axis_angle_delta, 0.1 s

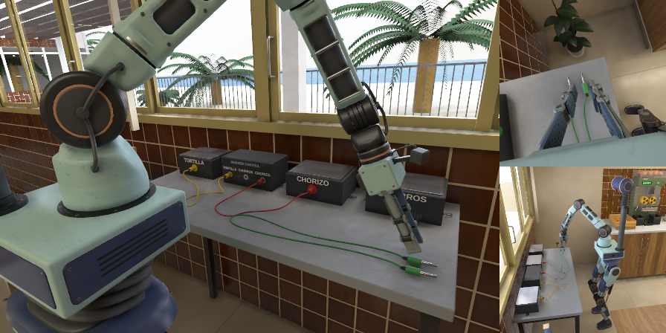R 389 -437 884, -2 -44 -90, -100 4 0, 28. Base. Camera -241 -444 1238, 81 50 -31, 51 -86 -6

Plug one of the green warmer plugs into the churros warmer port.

position: 0.0 0.0 -1.7; rotation: 0.02 0.66 0.75 0.1
base: 0.0 0.0 0.0
